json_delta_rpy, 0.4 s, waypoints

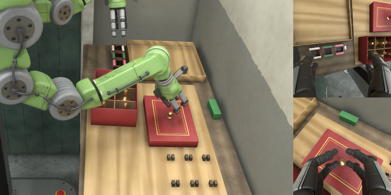R 565 27 876, 41 26 -88, 54 -84 0, 19, tips 19 -17 146, 18 18 147, -18 18 146, -18 -18 147. L 378 397 958, 14 -28 -95, -12 -96 27, 126, tips 18 74 147, 18 -74 147, -18 -74 147, -18 74 147. Base. Camera 262 -1077 1762, 14 78 -61, 99 -9 11

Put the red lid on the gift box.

{"right": {"position": {"x": -1.7, "y": -0.2, "z": -33.6}, "rotation": {"roll": 0.0, "pitch": -0.1, "yaw": 0.0}, "grip": 0.23, "thumb": {"thumb_x": 0.0, "thumb_y": -4.5, "thumb_z": 0.0}, "index": {"index_x": 0.0, "index_y": 4.5, "index_z": 0.0}, "middle": {"middle_x": 0.0, "middle_y": 5.0, "middle_z": 0.0}, "ring": {"ring_x": 0.0, "ring_y": -4.5, "ring_z": 0.0}}, "left": {"position": {"x": 0.2, "y": -0.1, "z": 0.0}}, "base": {"forward": 0.1, "left": 0.0, "turn_left": 0.0}}
